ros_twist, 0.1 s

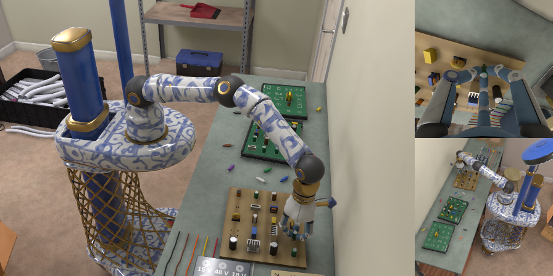R 619 -281 49, 0 -1 -100, -17 -98 1, 10, tips 0 -13 146, 12 7 146, -10 6 147. Base. Camera 516 -1027 940, -17 78 -61, 98 22 0

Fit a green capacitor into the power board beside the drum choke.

twist: {linear: {x: -0.003, y: 0.014, z: 0.117}, angular: {x: 0.00, y: 0.00, z: 0.00}}
gripper: {position: 0.000}
thumb: {thumb_x: 0.000, thumb_y: 0.000, thumb_z: 0.000}
index: {index_x: 0.000, index_y: 0.000, index_z: 0.000}
middle: {middle_x: 0.000, middle_y: 0.000, middle_z: 0.000}
cmd_vel: {linear: {x: 0.000, y: 0.000}, angular: {z: 0.00}}
